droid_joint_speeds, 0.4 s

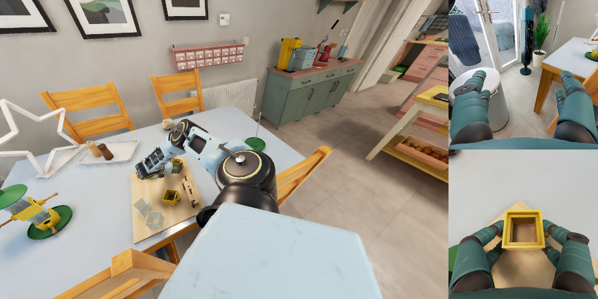R joints 74 45 -123 60 55 -72 -137, 486 -557 45, -5 -74 -67, -100 6 0, 51, tips 19 -33 131, 19 34 131, -19 34 131, -19 -33 131. L joints -47 65 14 109 -85 -13 -123, 488 431 171, 96 -9 -26, -9 -100 0, 112, tips 19 66 131, 19 -66 131, -19 -66 131, -19 66 131. Torso joints 751. Base. Head -75 43. Camera 74 -80 687, 18 -71 -68, -97 -25 0

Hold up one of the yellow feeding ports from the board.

[0.33, 0.23, -0.05, 0.40, -0.02, -0.22, -0.05, 0.68, 0.000, 0.000, 0.000, 0.000, 0.000, 0.000, 0.000, 0.000, 0.000, 0.000, 0.000, 0.000, 0.00, 0.00, 0.00, 0.00, 0.00, 0.00, 0.00, 0.00, 0.000, 0.000, 0.000, 0.000, 0.000, 0.000, 0.000, 0.000, 0.000, 0.000, 0.000, 0.000, 0.000, 0.000, 0.000, 0.000, 0.00, 0.00]
